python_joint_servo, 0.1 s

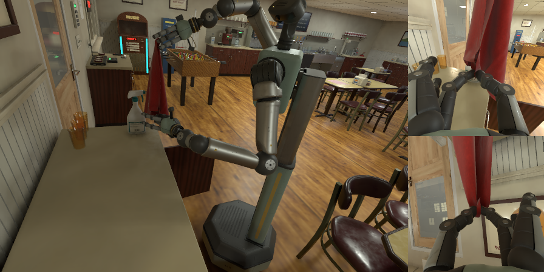R joints 142 -10 -101 88 -53 -9 81, 555 271 1454, 76 45 -47, -49 87 3, 0, tips 0 -5 145, 23 89 140, 0 9 147, -23 78 145. L joints -22 20 38 118 -51 12 122, 502 352 1129, 88 -47 0, -47 -88 -2, 0, tips 0 8 145, 23 -78 145, 0 -7 148, -23 -77 145. Torso joints 871. Camera -28 1111 1562, 31 -81 -49, -90 -41 11
right.servo_j([2.473, -0.166, -1.760, 1.537, -0.929, -0.164, 1.408])
right.gripper.move(0.000)
right.move_thumb(0.000, -0.005, 0.145)
right.move_index(0.023, 0.089, 0.140)
right.move_middle(0.000, 0.009, 0.147)
right.move_ring(-0.023, 0.078, 0.145)
left.servo_j([-0.387, 0.345, 0.658, 2.062, -0.886, 0.207, 2.131])
left.gripper.move(0.000)
left.move_thumb(0.000, 0.008, 0.145)
left.move_index(0.023, -0.078, 0.145)
left.move_middle(0.000, -0.007, 0.148)
left.move_ring(-0.023, -0.077, 0.145)
torso.move(0.871)

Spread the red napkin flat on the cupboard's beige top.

right.servo_j([2.470, -0.161, -1.759, 1.541, -0.919, -0.163, 1.397])
right.move_thumb(0.000, 0.024, 0.126)
right.move_middle(0.000, -0.033, 0.116)
left.servo_j([-0.380, 0.411, 0.678, 2.063, -0.895, 0.185, 2.102])
left.move_thumb(0.000, -0.021, 0.126)
left.move_middle(0.000, 0.038, 0.113)
left.move_ring(-0.023, -0.078, 0.145)
